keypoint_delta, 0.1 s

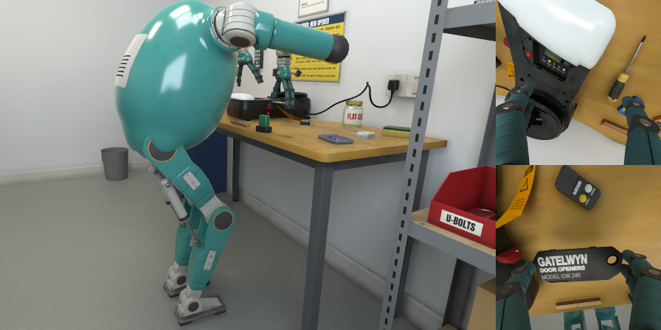R 147 87 1395, 1 100 0, 38 0 -92, 125, tips 0 -72 145, 12 71 146, -12 70 146. L 7 13 1686, 24 97 4, -72 14 68, 126, tips 0 75 146, 12 -74 147, -12 -74 147. Base. Camera 936, 1 26 97, 100 -3 0

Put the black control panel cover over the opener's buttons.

R490452515507501488489500512t500511503i500491503m500492502 L500510549513507483534478533t500499501i500500500m500500500 B500500500
